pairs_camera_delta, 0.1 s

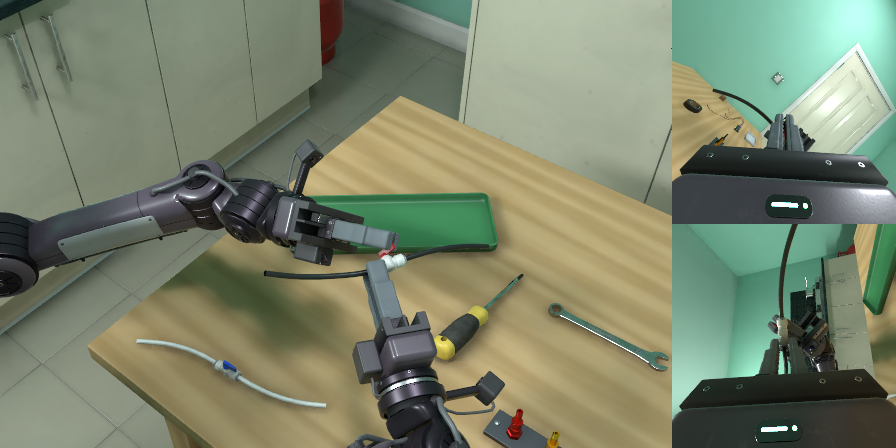R 44 58 860, -23 -83 50, -12 54 84, 13. L 54 18 879, 77 16 -61, -59 -16 -79, 3. Camera 885, -2 -71 -71

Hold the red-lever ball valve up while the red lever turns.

R: position x=+0 y=+0 z=+1 rotation rx=-0.2 ry=+0.2 rz=+0.0 grip=-13 | L: position x=+1 y=+0 z=+1 rotation rx=-4.4 ry=-7.5 rz=+4.1 grip=-3
